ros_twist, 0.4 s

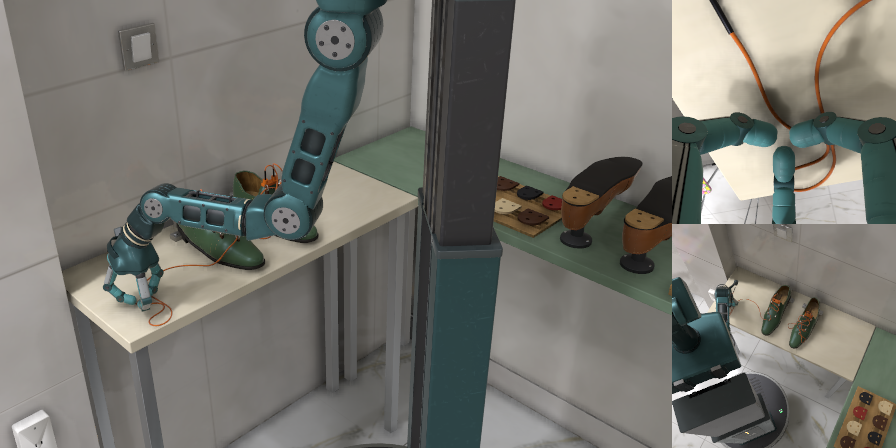R 491 -118 8, 0 0 -100, -100 7 0, 13, tips 0 -15 137, 12 7 137, -13 7 137. Base. Camera 148 1215 934, -4 -87 -49, -100 5 -1

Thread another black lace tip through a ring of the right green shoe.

twist: {linear: {x: 0.001, y: -0.001, z: 0.009}, angular: {x: 0.00, y: 0.00, z: 0.01}}
gripper: {position: 0.014}
thumb: {thumb_x: 0.000, thumb_y: 0.000, thumb_z: 0.000}
index: {index_x: 0.000, index_y: 0.000, index_z: 0.000}
middle: {middle_x: 0.000, middle_y: 0.000, middle_z: 0.000}
cmd_vel: {linear: {x: 0.000, y: 0.000}, angular: {z: 0.000}}
